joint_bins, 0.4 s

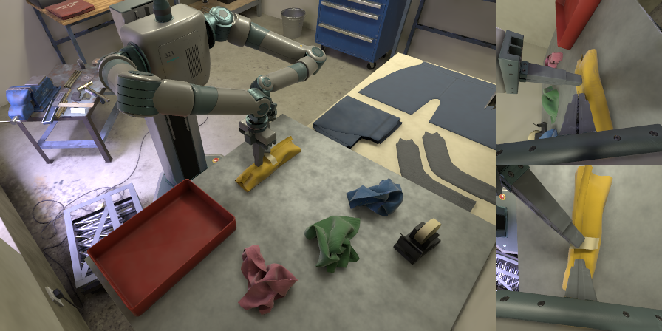R joints 111 18 -119 103 -74 64 -12, 571 -48 61, 0 0 -100, 100 -3 0, 0. L joints 61 41 -81 138 -164 61 -7, 556 9 69, 65 -59 -48, -59 1 -81, 2. Torso joints 658. Base. Camera 1131 -593 887, -51 45 -73, 70 71 -5

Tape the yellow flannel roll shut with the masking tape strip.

129 125 132 119 134 134 122 0 128 128 128 128 128 128 128 0 128 128 128 128
